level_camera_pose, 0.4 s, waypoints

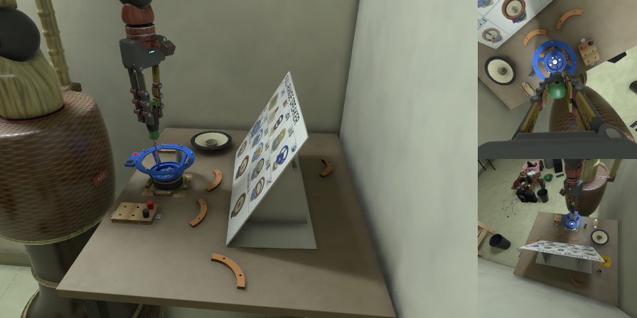R -217 328 812, 0 100 1, -55 0 -84, 31. Camera 539, 0 49 87, 100 1 0
R446582453500600501445500416031

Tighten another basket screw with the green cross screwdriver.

R446582453500600501405500468022
